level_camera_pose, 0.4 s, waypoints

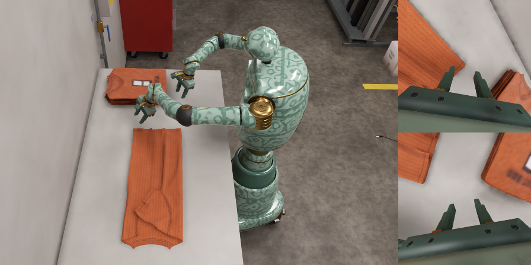R -30 1426 1564, -25 97 -2, -60 -14 79, 45. L -240 1438 1376, -42 91 1, -56 -27 78, 45. Base. Camera 1563, 4 75 67, 100 -5 0
R492857641475597498440486579045 L440859594458591501444473578045 B500500500

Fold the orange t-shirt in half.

R489868611456590498480492598045 L436870598452587499480491598045
